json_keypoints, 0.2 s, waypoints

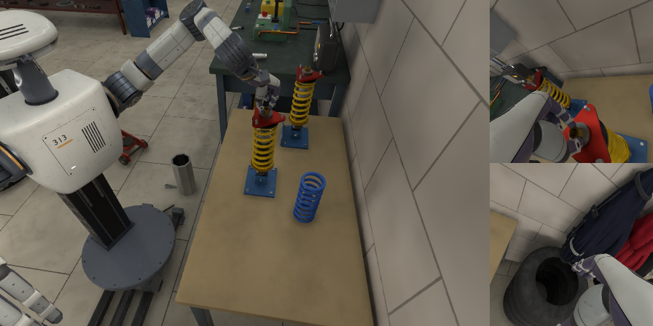R 547 -304 493, 0 0 -100, 100 0 0, 96, tips 15 -12 123, 21 106 124, 4 106 125, -13 107 122, -28 104 102. L 539 369 354, 0 0 -100, -40 -92 0, 6, tips 15 -32 124, 15 -61 126, 7 -44 73, -10 -40 65, -21 -39 59. Base. Camera 838 -258 840, -35 59 -73, 86 52 0
{"right": {"points": [547.4, -303.8, 613.4, 489.2, -303.6, 493.5, 605.2, -303.6, 493.3], "thumb": [15.0, -12.0, 123.1], "index": [21.1, 105.6, 124.2], "middle": [4.0, 106.3, 125.3], "ring": [-12.5, 106.7, 121.6], "little": [-28.1, 104.4, 102.2]}, "left": {"points": [538.8, 369.3, 473.6, 533.7, 357.6, 353.6, 543.9, 381.0, 353.6], "thumb": [15.0, -31.8, 124.5], "index": [15.3, -61.2, 126.2], "middle": [6.7, -43.7, 73.2], "ring": [-9.6, -40.2, 65.2], "little": [-21.4, -39.0, 59.1]}, "base": [0.0, 0.0, 0.000]}

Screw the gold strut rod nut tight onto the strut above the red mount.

{"right": {"points": [546.5, -302.6, 614.1, 488.4, -302.6, 494.1, 604.4, -302.5, 494.0]}, "left": {"points": [538.0, 368.8, 473.6, 529.9, 362.9, 353.6, 546.0, 374.7, 353.6], "thumb": [17.0, -52.8, 116.5], "index": [20.1, -35.6, 116.1], "middle": [6.7, -43.7, 71.1], "ring": [-9.6, -39.9, 62.8], "little": [-20.4, -40.0, 56.0]}, "base": [0.0, 0.1, 0.000]}
